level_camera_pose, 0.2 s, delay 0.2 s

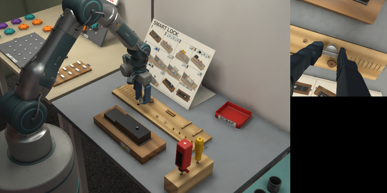R -32 1082 1417, 0 100 0, -66 0 75, 36. Camera 1158, 0 61 80, 100 1 0
R492770604500600500434500575036

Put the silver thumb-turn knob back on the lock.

R490758587499600500434500575000
